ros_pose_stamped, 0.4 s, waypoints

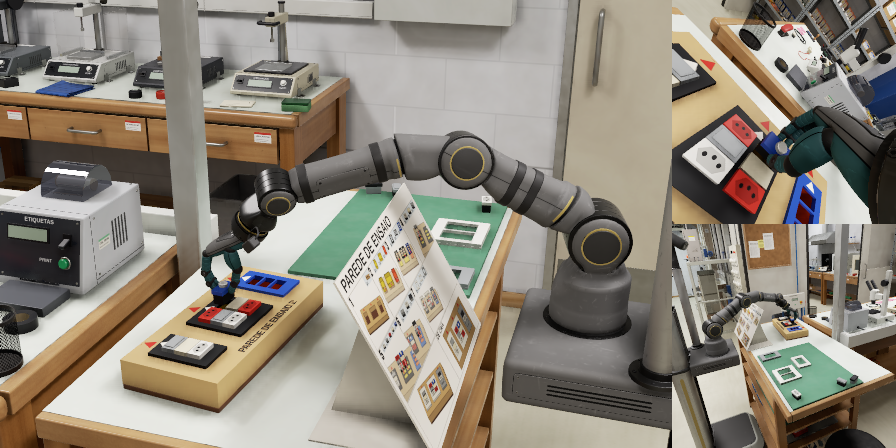R 672 177 99, -1 -3 -100, 100 -7 -1, 19, tips 13 24 104, 17 56 105, 4 55 105. Base. Camera 22 1450 793, 30 -88 -38, -95 -32 0
pose: {position: {x: 0.6721, y: 0.1773, z: 0.0988}, orientation: {x: 0.730, y: 0.683, z: -0.013, w: 0.007}}
gripper: {position: 0.0188}
thumb: {thumb_x: 0.0134, thumb_y: 0.0240, thumb_z: 0.1038}
index: {index_x: 0.0174, index_y: 0.0556, index_z: 0.1049}
middle: {middle_x: 0.0039, middle_y: 0.0552, middle_z: 0.1049}
base: {forward: 0.0000, left: 0.0000, turn_left: 0.000}

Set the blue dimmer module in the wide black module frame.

pose: {position: {x: 0.6712, y: 0.1759, z: 0.0980}, orientation: {x: 0.730, y: 0.683, z: -0.013, w: 0.007}}
gripper: {position: 0.0038}
thumb: {thumb_x: 0.0140, thumb_y: 0.0337, thumb_z: 0.1010}
index: {index_x: 0.0178, index_y: 0.0502, index_z: 0.1032}
middle: {middle_x: 0.0037, middle_y: 0.0510, middle_z: 0.1035}
base: {forward: 0.0000, left: 0.0001, turn_left: 0.000}
